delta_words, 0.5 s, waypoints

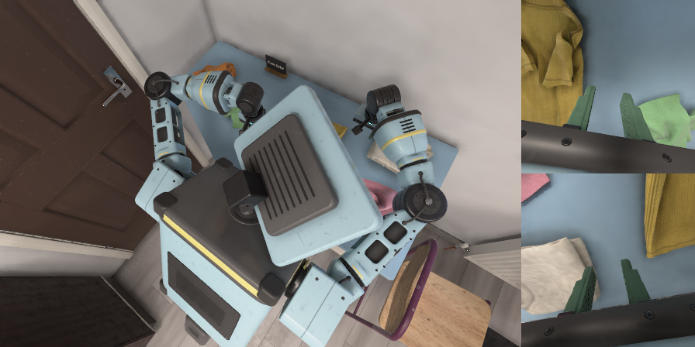R 303 816 487, 5 100 7, -81 0 59, 35. L -93 801 498, 1 100 1, -81 0 59, 35. Base. Camera 1746, -10 92 38, 99 10 0

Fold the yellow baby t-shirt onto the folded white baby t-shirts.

R left 16 down 16 away 24 tipaway 0 L right 31 down 13 near 16 cw 18 open 3 B500500500
